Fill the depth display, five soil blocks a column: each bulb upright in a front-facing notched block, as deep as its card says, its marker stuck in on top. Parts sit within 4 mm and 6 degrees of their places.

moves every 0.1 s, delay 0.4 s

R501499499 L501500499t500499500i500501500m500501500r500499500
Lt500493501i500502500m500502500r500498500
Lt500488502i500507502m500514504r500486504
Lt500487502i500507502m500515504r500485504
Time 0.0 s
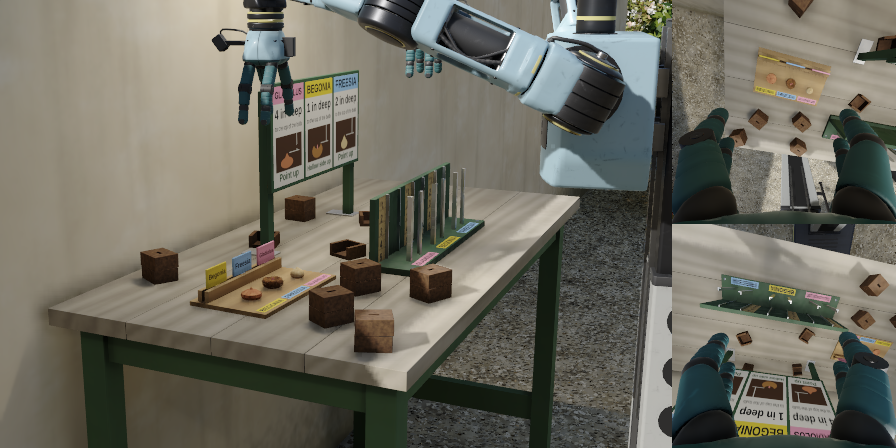C514 R544533711500600500475500403112t519434631i519566631m481566631r481434631e619485728 L471546629500600500525500597112t519566631i519434631m481434631r481566631e522503572

L501499498t500488501i500508502m500515504r500485504
Lt500489500i500506501m500516503r500484503
Lt500490499i500505501m500516502r500484502
Lt500490498i500504500m500516501r500484501
Li500504500m500516500r500484500
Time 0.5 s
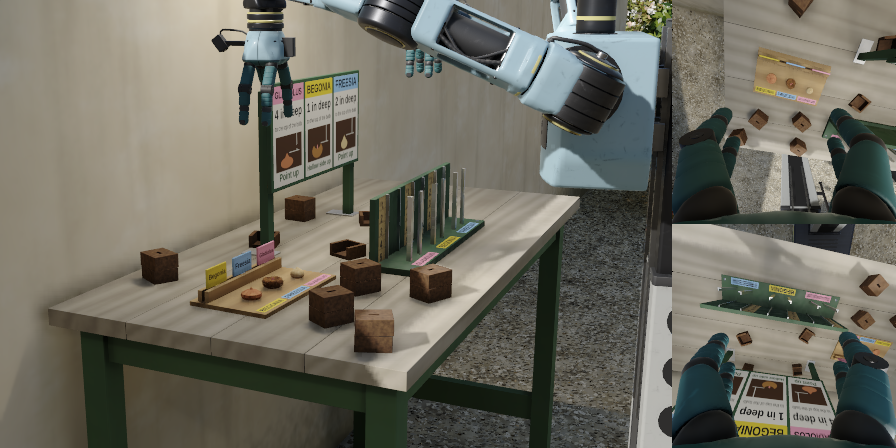C514 R544533711500600500475500403112t519434631i519566631m481566631r481434631e619485728 L471546629500600500525500597101t519555633i519439632m481443634r481557634e522503573

Li500504500m500516499r500484499
Li500504500m500515499r500485499
Li500504500m500515498r500485498
Li500504499m500513497r500487497
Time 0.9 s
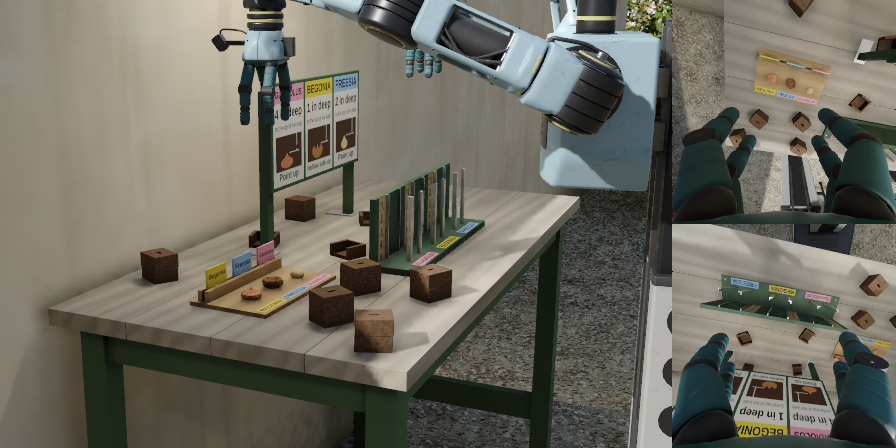C514 R544533711500600500475500403112t519434631i519566631m481566631r481434631e619485728 L471545629500600500525500597081t519542632i519445633m481461637r481539637e522503573

Li500504499
Li500504499m500506497r500493497
Li500505499m500505497r500495497
L502500498i500506499
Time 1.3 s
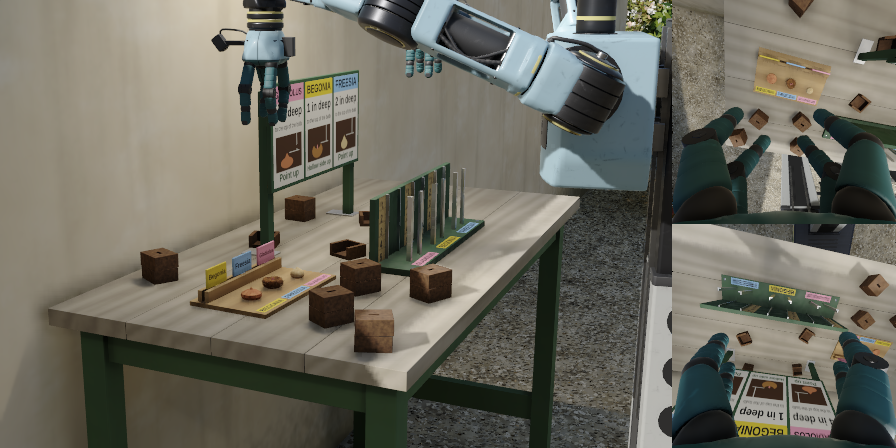C514 R544533711500600500475500403112t519434631i519566631m481566631r481434631e619485728 L471545629500600500525500597073t519538631i519450633m481478636r481522636e522503573

L503499497i500506499
Li500505499
hold
hold
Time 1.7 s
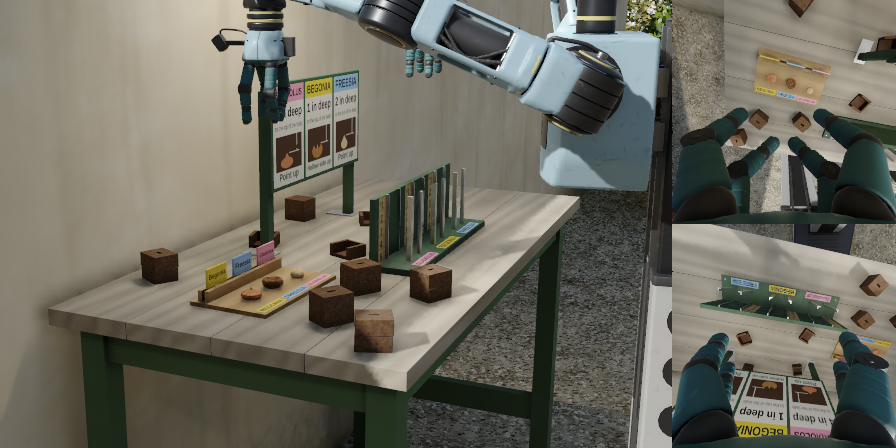C514 R544533711500600500475500403112t519434631i519566631m481566631r481434631e619485728 L471545629500600500525500597067t519538631i519456632m481489632r481511632e522503572

hold
L502501499500504501500
L504503499500508502500
L506505500500517505500
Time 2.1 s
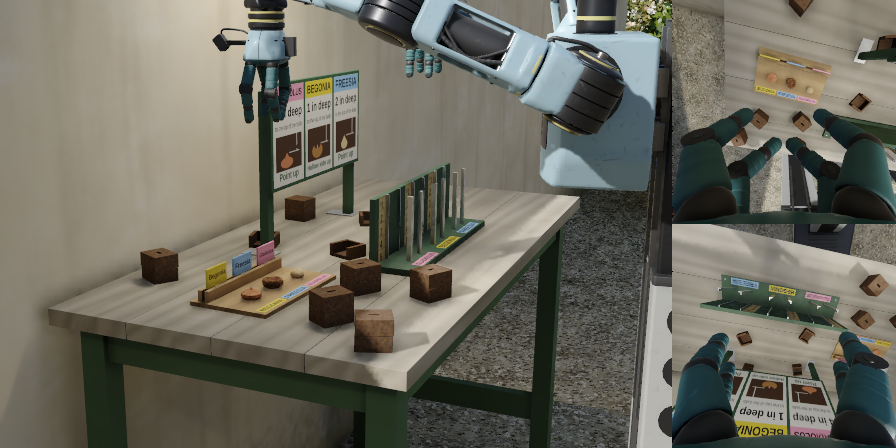C514 R544533711500600500475500403112t519434631i519566631m481566631r481434631e619485728 L472545629500600500525500597061t519538631i519461631m481490631r481510631e522503572

L509508500499525507500
L511511501497534509500
L513513501496539510500
L513514501495541510500
L514514501494542510500
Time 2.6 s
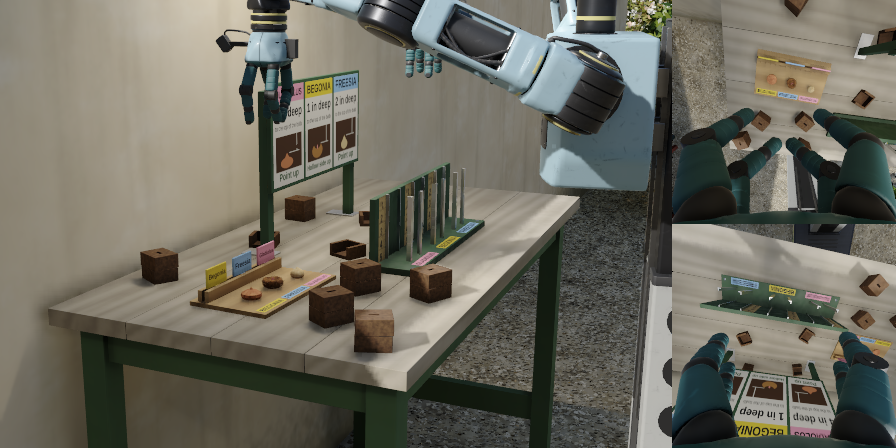C514 R544533711500600500475500403112t519434631i519566631m481566631r481434631e619485728 L472546629498600500533501594061t519538631i519461631m481490631r481510631e522502570

L514514501492542510500
L514514501490541510500e502498490
L514514501488541510500
L514514502487540510500
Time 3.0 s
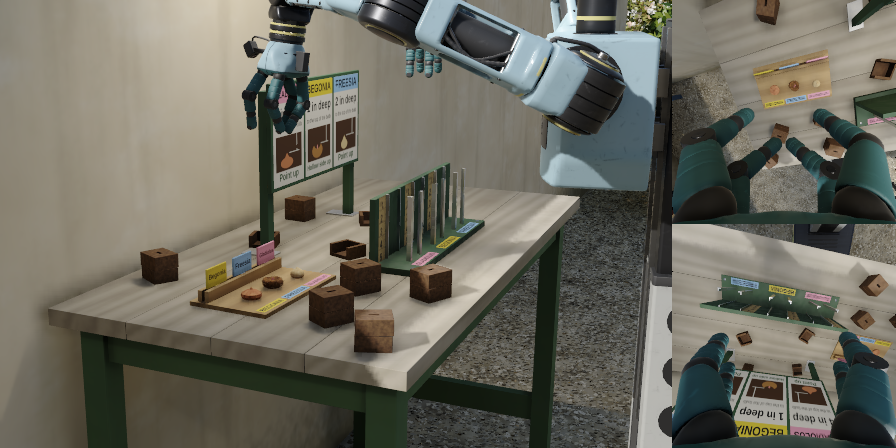C514 R544533711500600500475500403112t519434631i519566631m481566631r481434631e619485728 L476551630486599499570511571061t519538631i519461631m481490631r481510631e522502563

L514514502486540510500
L514514501485539510500
L514515501484539510500
L514515501482538510500
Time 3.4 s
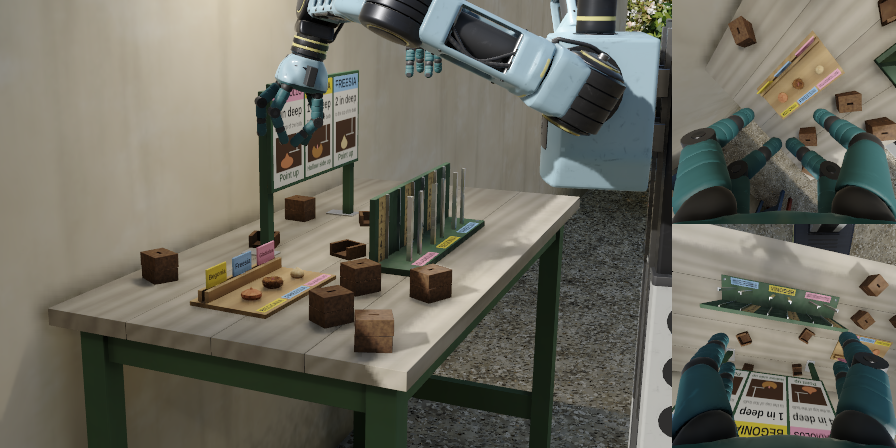C514 R544533711500600500475500403112t519434631i519566631m481566631r481434631e619485728 L480556630472596499593527527061t519538631i519461631m481490631r481510631e522502559

L513515502481538510500
L513514502479537510500e502494507
L514514501478536509500e502493509
L514514501477536509500e503493511
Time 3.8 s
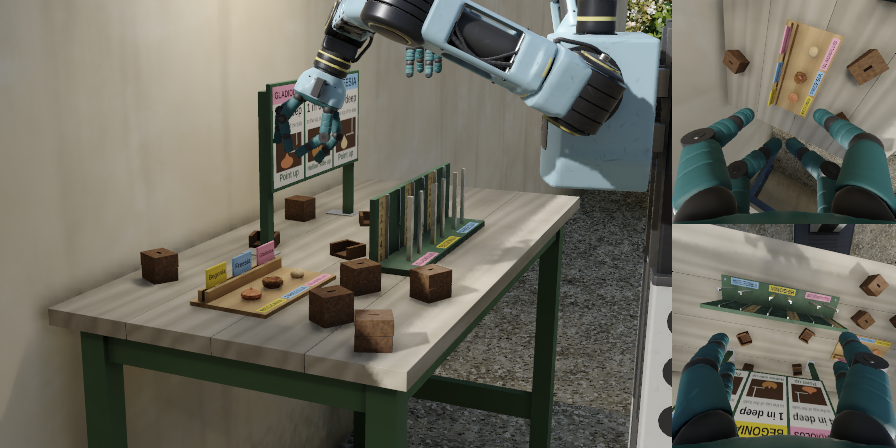C514 R544533711500600500475500403112t519434631i519566631m481566631r481434631e619485728 L485562631458591498586540469061t519538631i519461631m481490631r481510631e522501558

L514515501476535509500
L513515501475534510500
L512513502476530509500
L511511501478526508500
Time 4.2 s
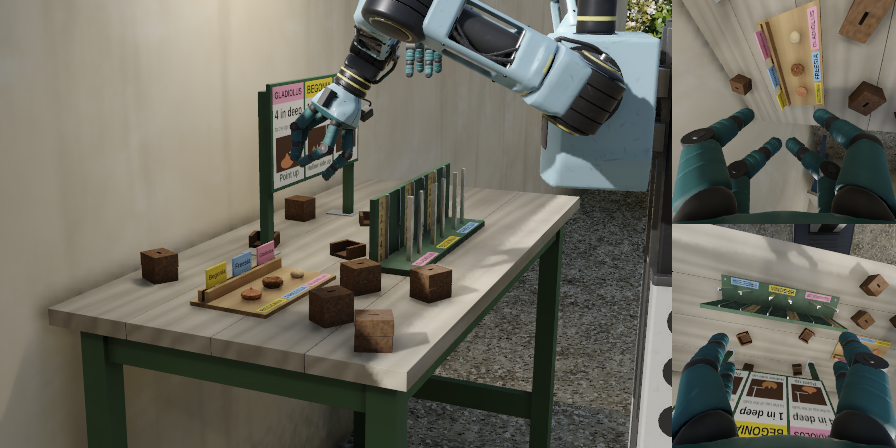C514 R544533711500600500475500403112t519434631i519566631m481566631r481434631e619485728 L489567632446584498558535426061t519538631i519461631m481490631r481510631e523499560

L509509500483519506500
L506506500488513504500
hold
hold
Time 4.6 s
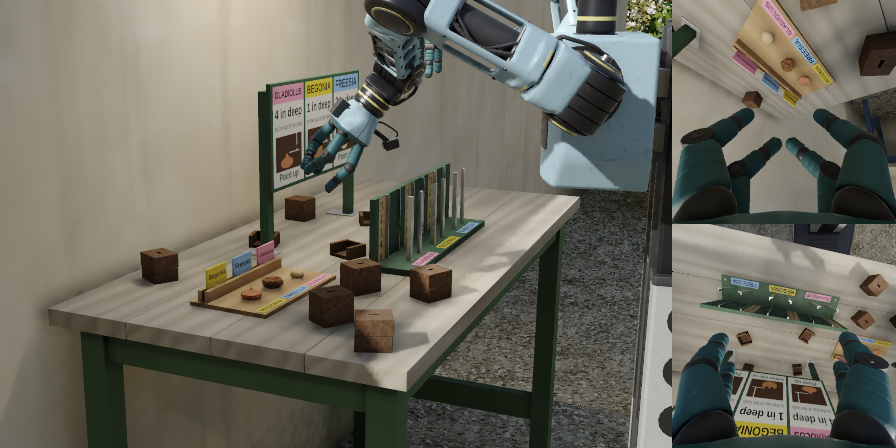C514 R544533711500600500475500403112t519434631i519566631m481566631r481434631e619485728 L493571633436577498523517404061t519538631i519461631m481490631r481510631e524498564

hold
L501499498500500500500 B500500499
B502501493
B505503481
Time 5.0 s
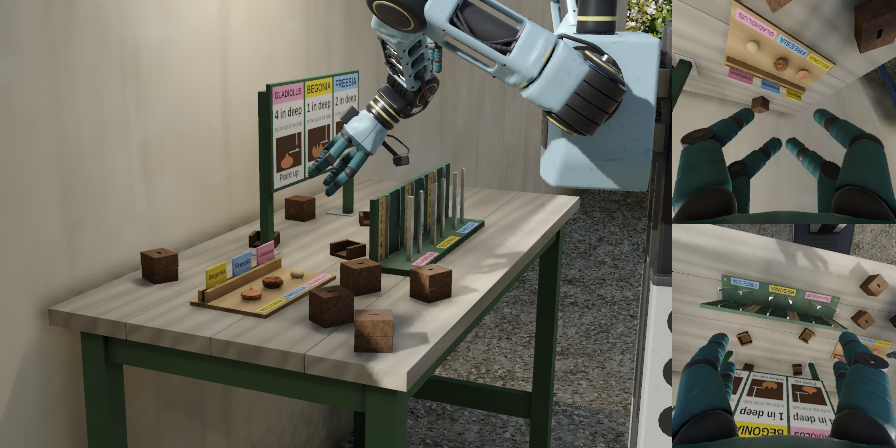C514 R544533711500600500475500403112t519434631i519566631m481566631r481434631e619485728 L495574633432573497504501400061t519538631i519461631m481490631r481510631e525497568

B509505467
B512507454
B516509443
B518510434
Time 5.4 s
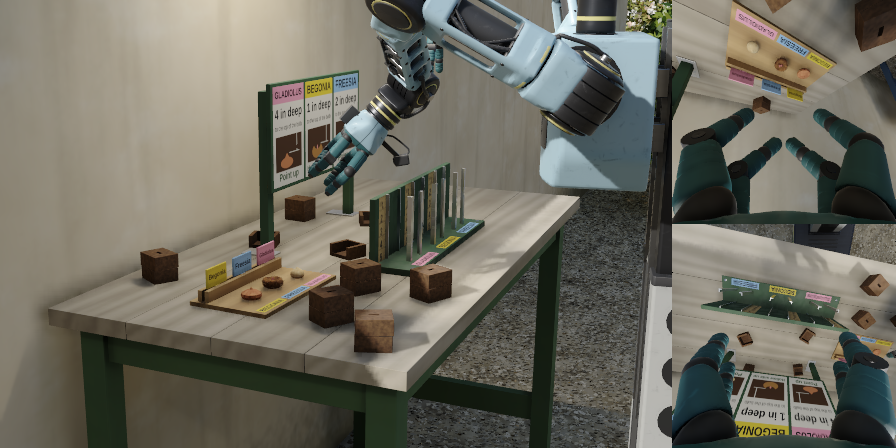C514 R546533712500600500473500404112t519434631i519566631m481566631r481434631e620485728 L494573636431573499502500400061t519538631i519461631m481490631r481510631e523497570

B520511427
B521511423
B521511421
B521511423
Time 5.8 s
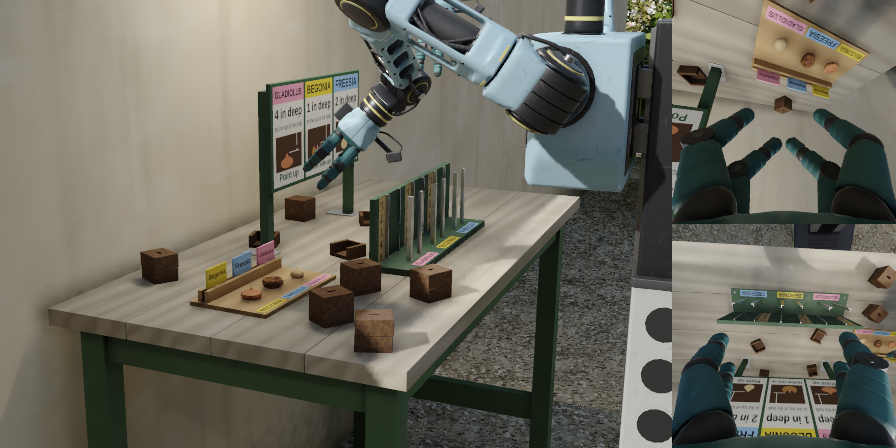C514 R553533719500600500460500408112t519434631i519566631m481566631r481434631e628485725 L492574650432573508489500401061t519538631i519461631m481490631r481510631e514497579

B520510427
B518509434
B515508444
B512507455
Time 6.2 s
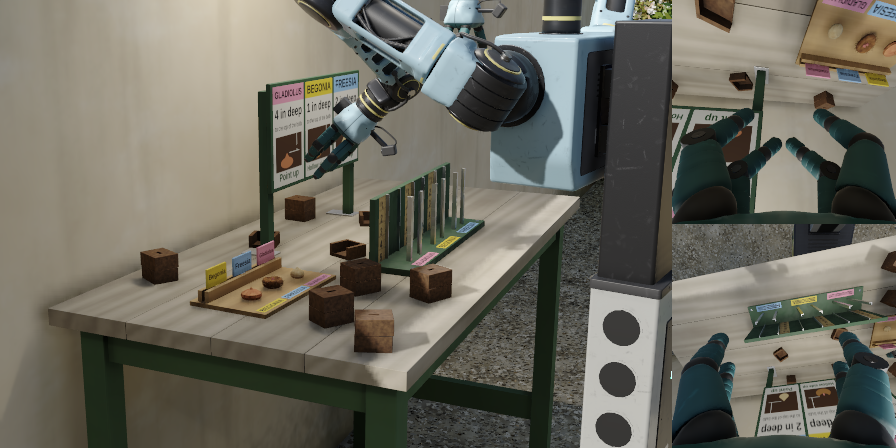C514 R568533728500600500441500419112t519434631i519566631m481566631r481434631e642485718 L493574674435573523467500406061t519538631i519461631m481490631r481510631e499497600

L501499498 B509505467
B505503481
hold
hold
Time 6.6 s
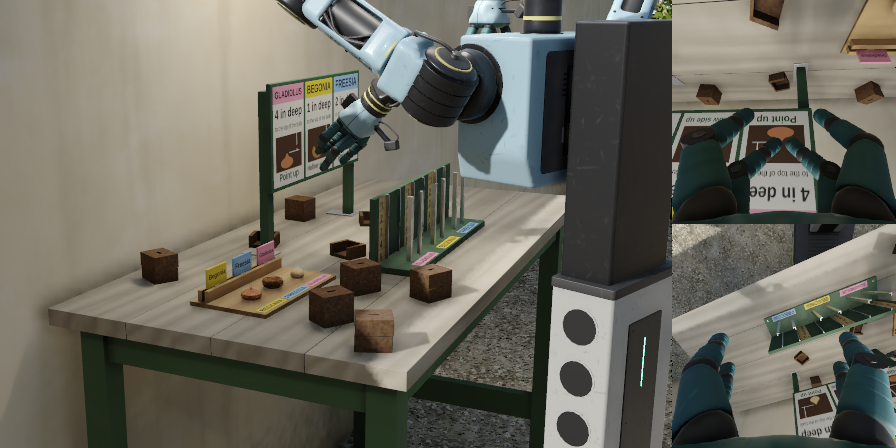C514 R582533734500600500426500432112t519434631i519566631m481566631r481434631e654485708 L498574696441573535449500414061t519538631i519461631m481490631r481510631e488497624

hold
hold
hold
L499504503500499500500
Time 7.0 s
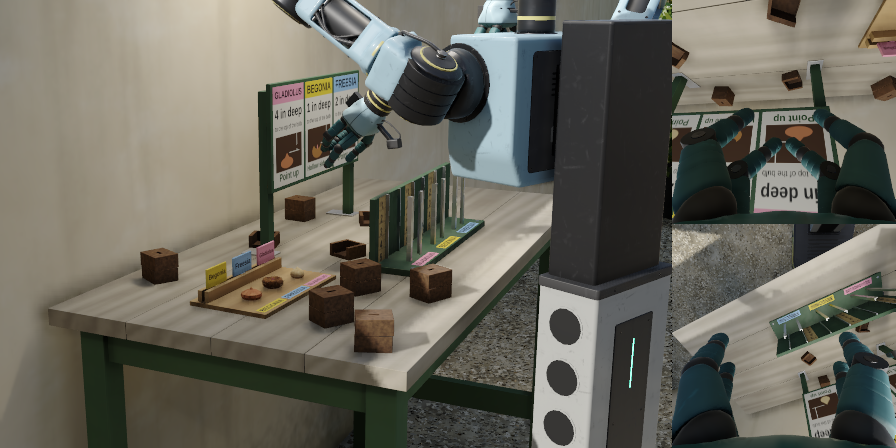C514 R585533735500600500424500435112t519434631i519566631m481566631r481434631e656485706 L500574699442573537446500416061t519538631i519461631m481490631r481510631e487497628

L498509507500498500500
L494519513500495500500
L490528517500492500500
L487534519500490500500
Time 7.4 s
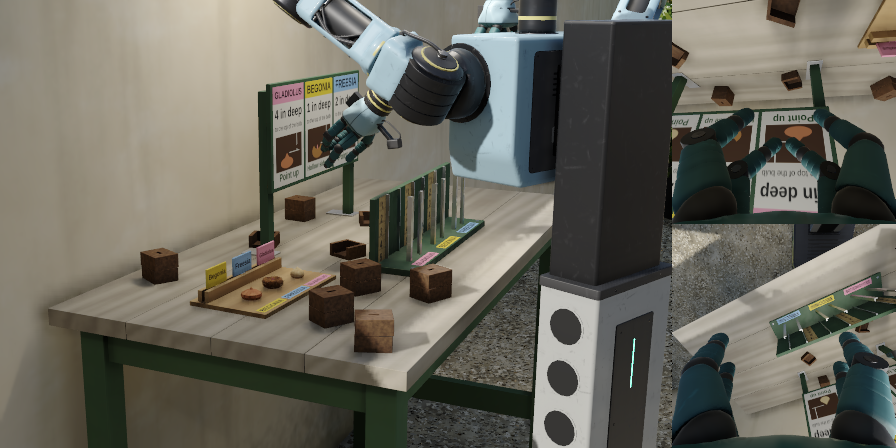C514 R585533734500600500424500435112t519434631i519566631m481566631r481434631e656485706 L500574699442573537447500415061t519538631i519461631m481490631r481510631e487497629

L486536519500490499500
L486535517501490500500
L487534514501491500500
L490534510502491502500
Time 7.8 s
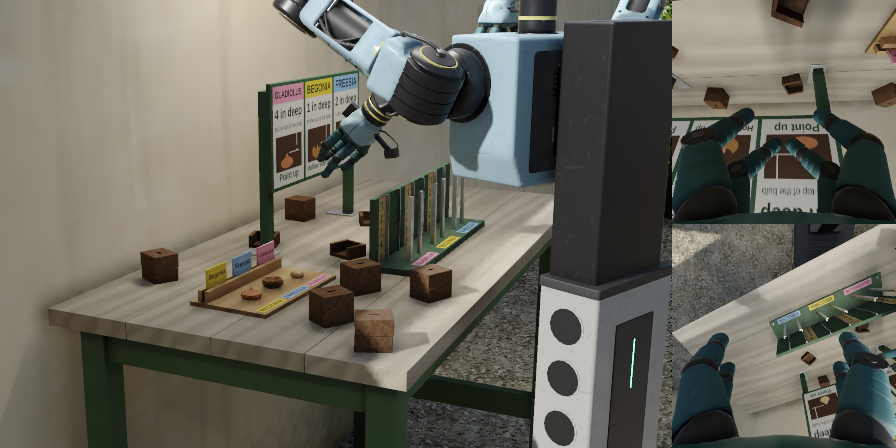C514 R585533734500600500424500435112t519434631i519566631m481566631r481434631e656485706 L497582705439573531454499411061t519538631i519461631m481490631r481510631e490503636

L491534507502492504500
L491531505502492505500
L489527505502492505500
L485522504502492505500e507529510
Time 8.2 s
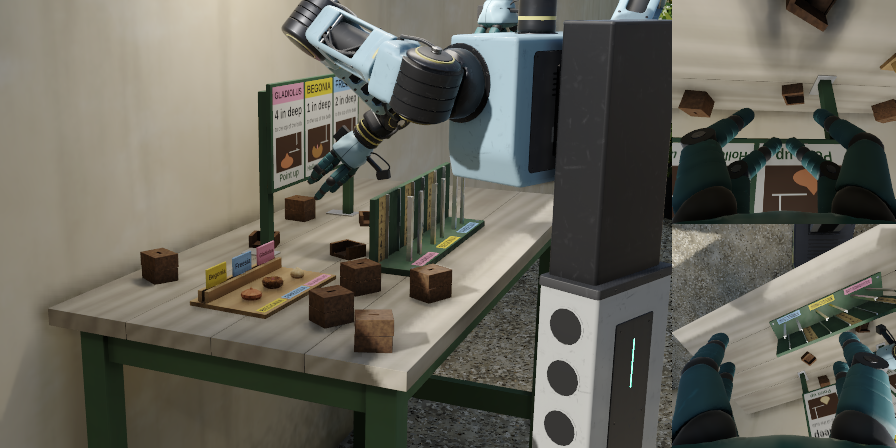C514 R585533734500600500424500435112t519434631i519566631m481566631r481434631e656485706 L493593710436573524464499407061t519538631i519461631m481490631r481510631e492511642

L483518504502493505500e502529505
L483514503502494505500
L485510502501496504500
L491507500
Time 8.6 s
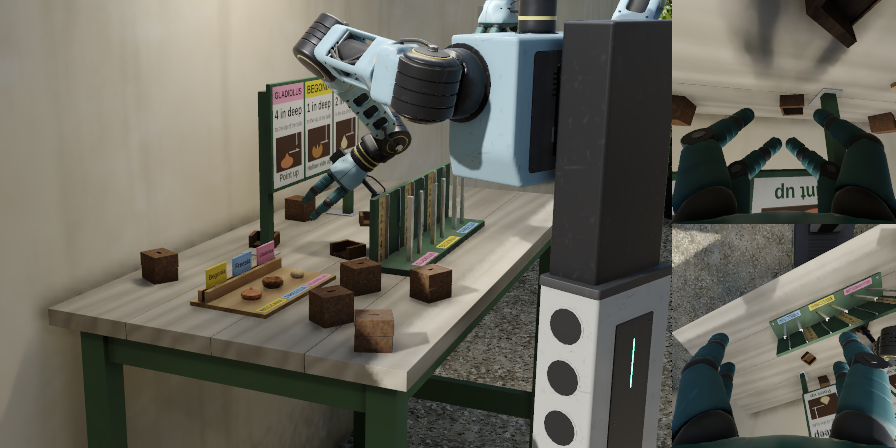C514 R585533735500600500424500435112t519434631i519566631m481566631r481434631e656485706 L488605713429569518475499403061t519538631i519461631m481490631r481510631e497522648

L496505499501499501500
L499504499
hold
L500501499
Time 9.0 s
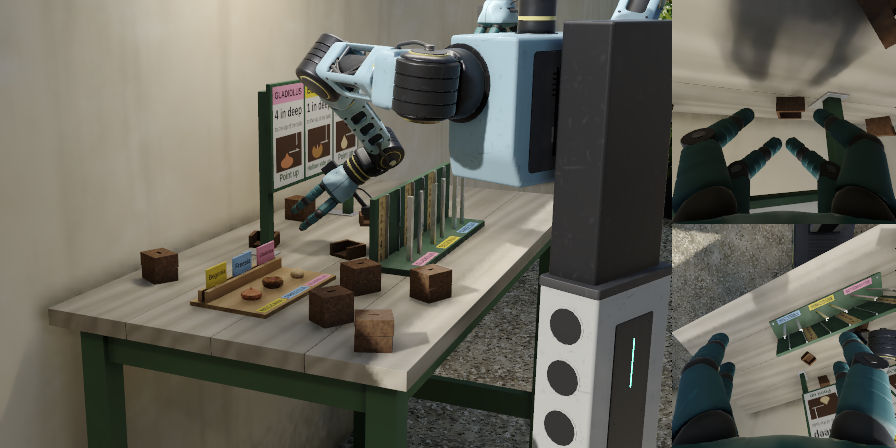C514 R585533734500600500424500435112t519434631i519566631m481566631r481434631e656485706 L483609714425565514481500402061t519538631i519461631m481490631r481510631e497528649

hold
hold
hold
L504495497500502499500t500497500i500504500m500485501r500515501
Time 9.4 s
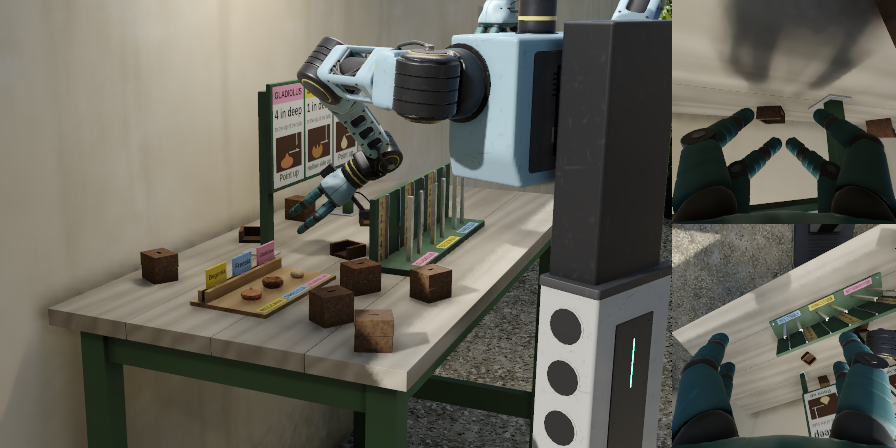C514 R585533734500600500424500435112t519434631i519566631m481566631r481434631e656485706 L483610714425565514482500402061t519538631i519461631m481490631r481510631e498530650

L510490496499504497500t500509500i500492500m500463500r500537500
L517482494499506496500i500491500m500464500r500536500
L521475493498508494500
L519467492498510494500i500495500
L516461491498511493500m500496499
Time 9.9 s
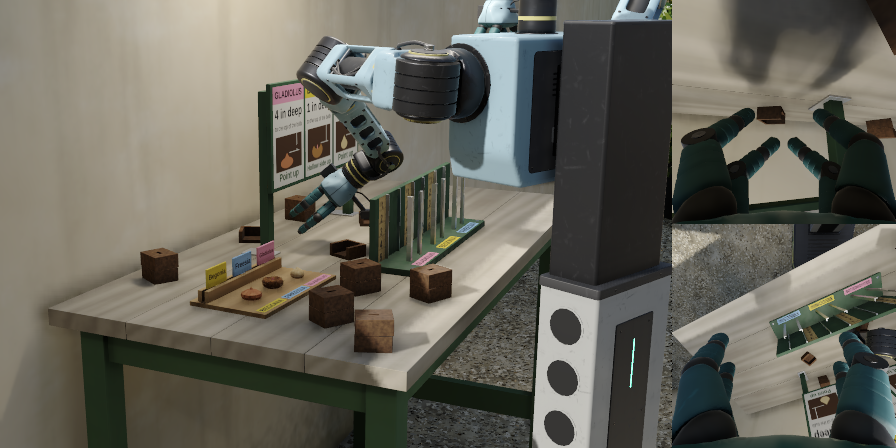C514 R585533735500600500424500435112t519434631i519566631m481566631r481434631e656485706 L483610714426565515480500402059t519537631i519462631m481484632r481516632e498530649

L514457488498511494500
L514454483498512496500
L516452478499513498500
L517451473499512499500
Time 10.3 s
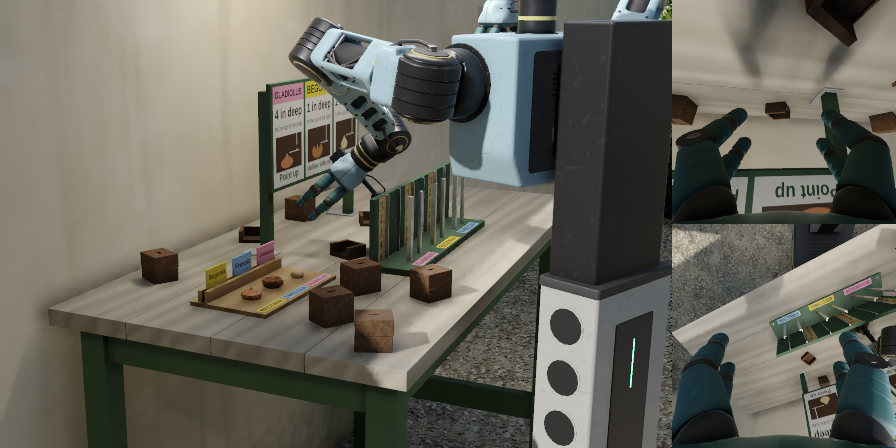C514 R585533734500600500424500435112t519434631i519566631m481566631r481434631e656485706 L490601712432570521470500405078t519547631i519453631m481453631r481547631e495522647

L513455469498503495500
L507462466495492490500
L498475468493479484500
L490488470492470480500
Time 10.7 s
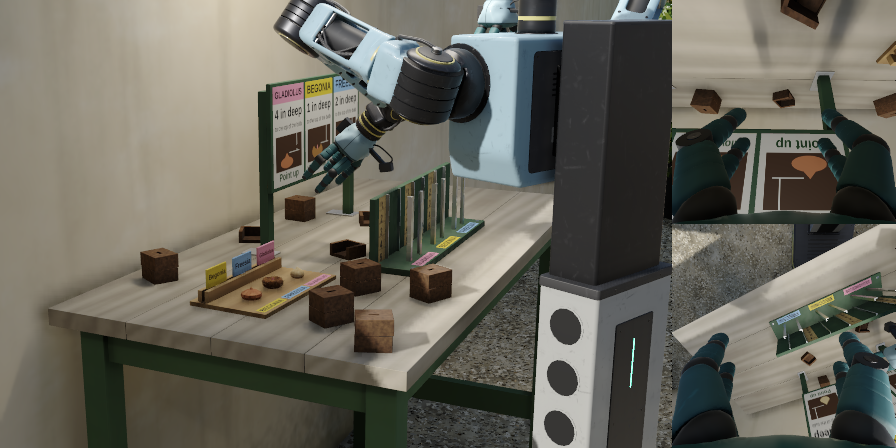C514 R585533734500600500424500435112t519434631i519566631m481566631r481434631e656485706 L496585707439573530456500410078t519547631i519453631m481453631r481548631e489509638

L485497473494464477500
L483500473496462475500
L483500473499461475500
L483500471502461475500
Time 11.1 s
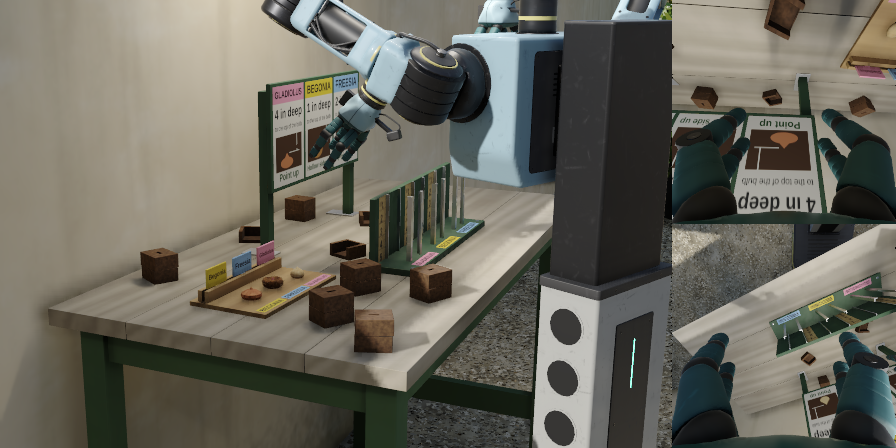C514 R585533734500600500424500435112t519434631i519566631m481566631r481434631e656485706 L497573694448584517470501404079t519547631i519453631m481453631r481548631e483501627

L483500471505462475500
L483501471507462476500
L483501471510463477500
L484501471512462479500
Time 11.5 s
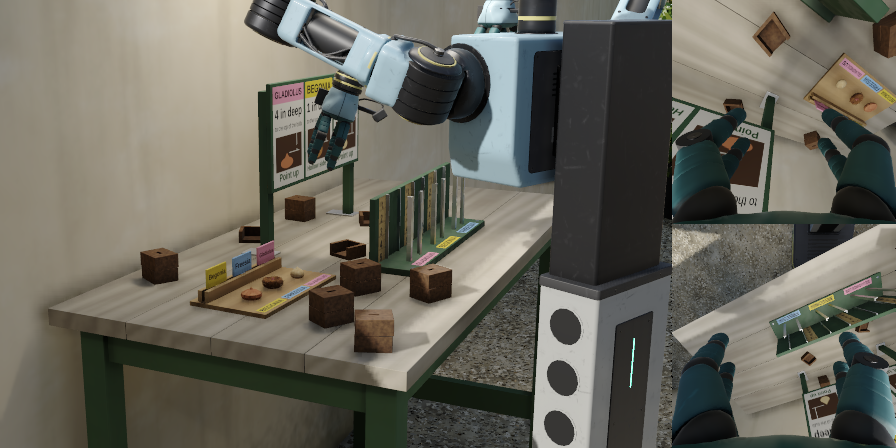C514 R585533735500600500424500435112t519434631i519566631m481566631r481434631e656485706 L493573686469595497510501401079t519547631i519453631m481453631r481548631e478505621

L484501470515462481500
L484501469517463483500e495519429
L484501470519463485500
L483502472521464487500
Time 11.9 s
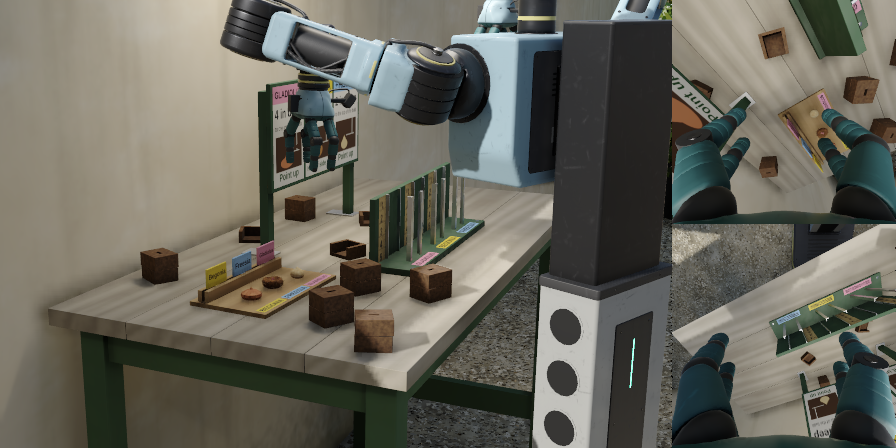C514 R585533734500600500424500435112t519434631i519566631m481566631r481434631e656485706 L487574676502600502558500419079t519547631i519453631m481453631r481548631e468512600

L477506477524464488500
L469510483527466490500
L456517495529470492500
L445523505531474495500
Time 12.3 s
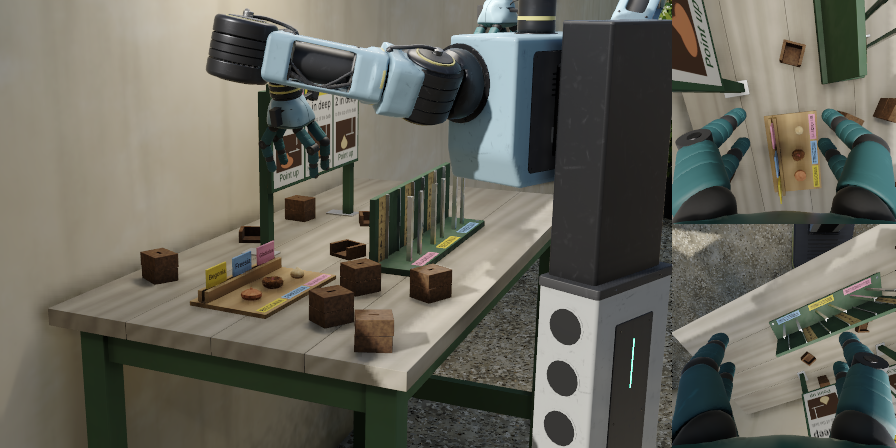C514 R585533734500600500424500435112t519434631i519566631m481566631r481434631e656485706 L482574667514596524585501448079t519547631i519453631m481453631r481548631e467517581

L437529515531478497500
L435531521530483500500
L442533527523491501500
L451534532516498502500
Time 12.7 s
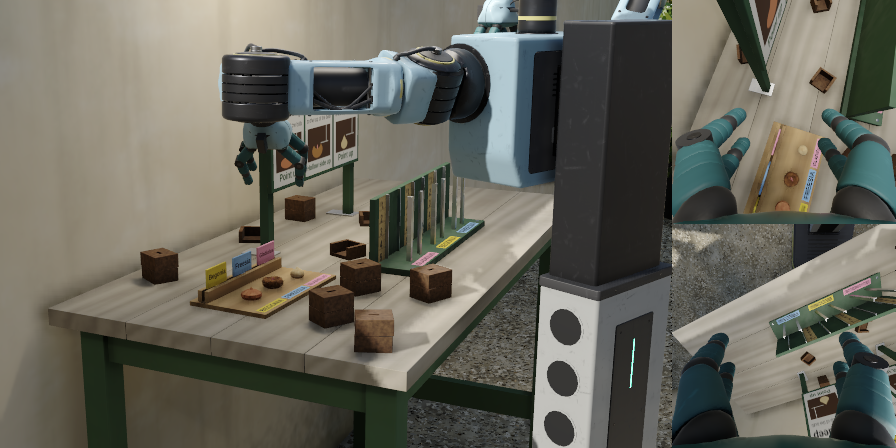C514 R585533734500600500424500435112t519434631i519566631m481566631r481434631e656485706 L467579664507578562599499489079t519547631i519453631m481453631r481548631e474530555

L462535536508505502500
L472534539504510502500
L484527542502512502500
L495519544502512501500
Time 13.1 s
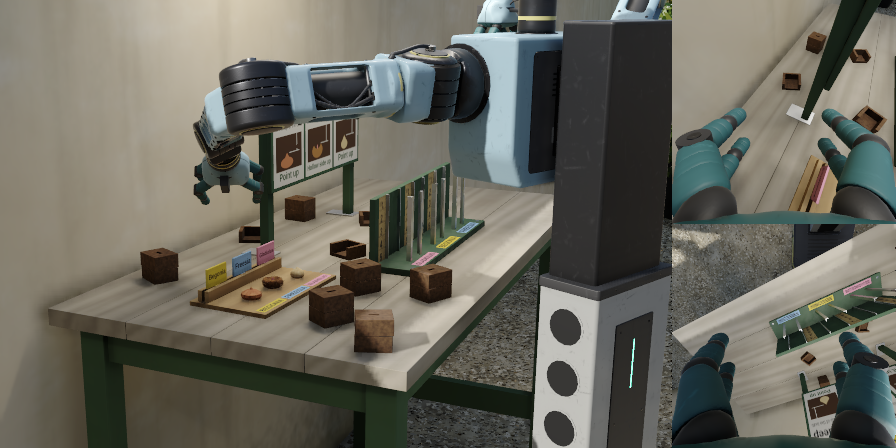C514 R584533734500600500424500435112t519434631i519566631m481566631r481434631e656485706 L447590674499556583600498502079t519547631i519453631m481453631r481548631e471533560

L504510545501510501500e495523548
L511504545501509501500
L514503545500506501500
L515504544500505500500
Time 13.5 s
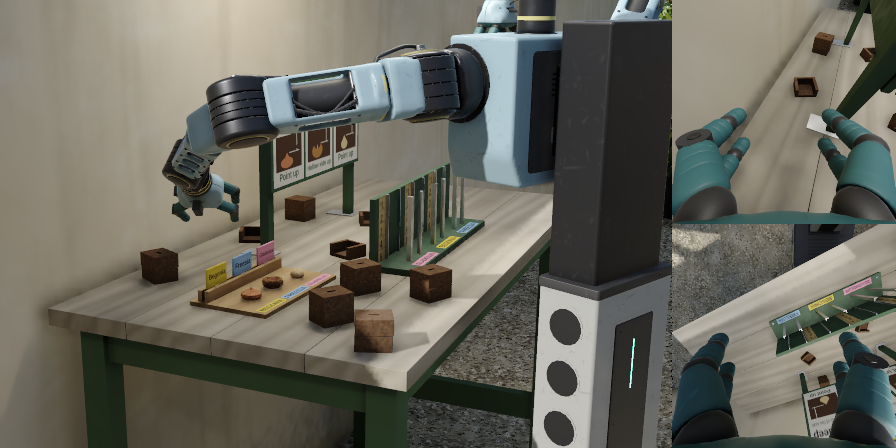C514 R584533734500600500424500435112t519434631i519566631m481566631r481434631e656485706 L439599685507554584600499492079t519547631i519453631m481453631r481548631e467539574

L515505542
L515505539500502500500
L515502535501502501500
L514499530
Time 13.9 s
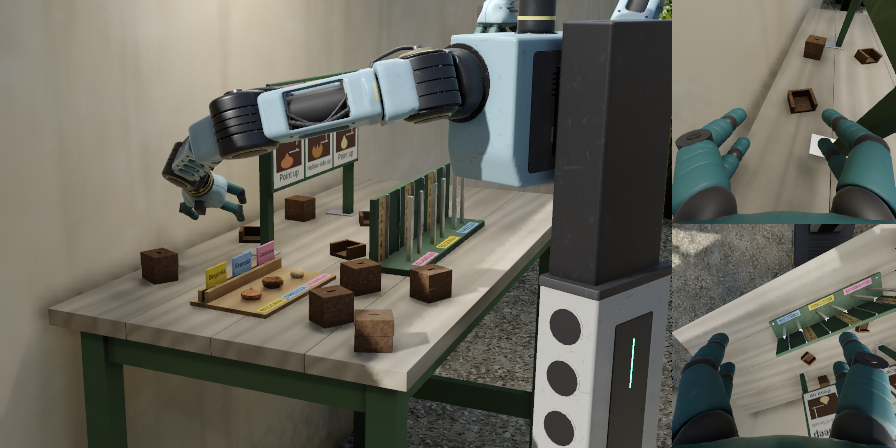C514 R585533734500600500424500435112t519434631i519566631m481566631r481434631e656485706 L442602701516553583598499482079t519547631i519453631m481453631r481548631e466546589

L512497524
L510497518
L507499511
L504502505
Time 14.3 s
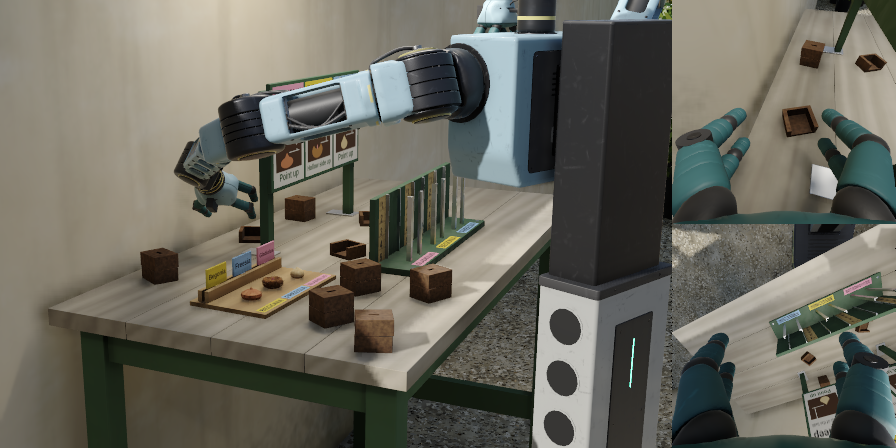C514 R585533734500600500424500435112t519434631i519566631m481566631r481434631e656485706 L447603715519553583598499478079t519547631i519453631m481453631r481548631e468549604

hold
L501502499
hold
hold
